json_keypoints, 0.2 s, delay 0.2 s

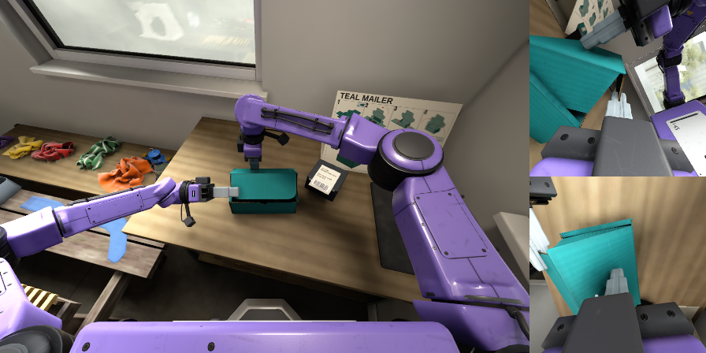R 548 33 149, 0 0 -100, 100 0 0, 0. L 446 89 149, 1 -100 0, -62 0 78, 2. Base. Head 0 52. Camera 125 0 635, 61 0 -79, 0 -100 0
{"right": {"points": [548.3, 33.0, 269.3, 538.4, 33.3, 149.3, 558.4, 33.3, 149.3]}, "left": {"points": [444.8, 208.7, 149.3, 438.8, 88.6, 157.7, 452.4, 88.8, 140.7]}, "base": [0.0, 0.0, 0.000], "head": [-0.001, 0.908]}

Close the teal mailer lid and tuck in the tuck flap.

{"right": {"points": [544.4, 34.2, 314.2, 523.0, 34.5, 194.2, 566.0, 34.6, 194.3]}, "left": {"points": [446.8, 207.8, 145.8, 440.8, 87.9, 154.1, 454.0, 87.8, 139.1]}}
